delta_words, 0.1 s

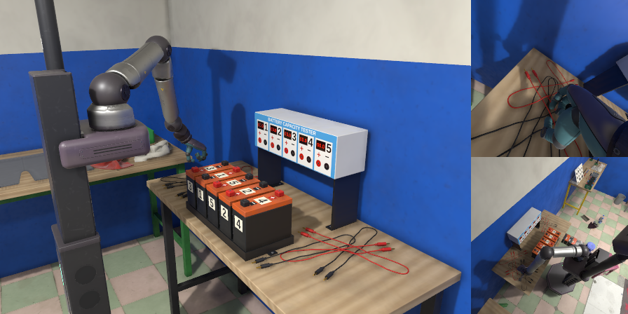R -195 588 1693, -6 100 3, 89 4 45, 8, tips 17 31 106, 18 64 108, 6 43 74, -10 40 66, -21 39 60. Base. Camera 1502, -1 32 95, 100 2 0

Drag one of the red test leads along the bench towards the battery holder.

R left 15 down 29 away 30 tipaway 2 tipright 1 open 1t500500500i500500500m499500499r500501500l500500500
